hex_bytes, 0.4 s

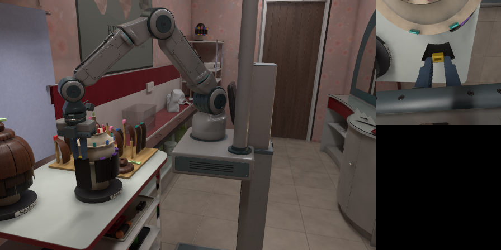R -352 353 864, 1 100 7, 99 0 -14, 18. Base. Camera 1355, 0 27 96, 100 -2 0

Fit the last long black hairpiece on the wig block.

80A7EC80C7EF80A810E36800800800
